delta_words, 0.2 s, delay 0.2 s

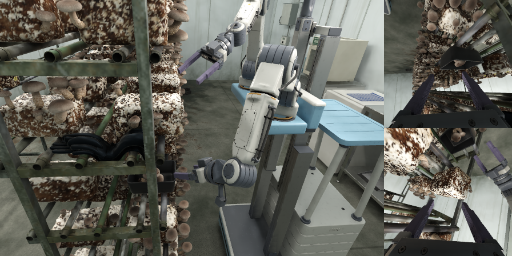R 0 178 696, -66 46 -60, 74 25 -62, 70. L -1 474 578, -53 54 66, -80 -6 -59, 70. Camera 1604, 1 47 88, 100 -3 0

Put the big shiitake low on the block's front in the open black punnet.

L right 7 down 1 near 5 tipright 1
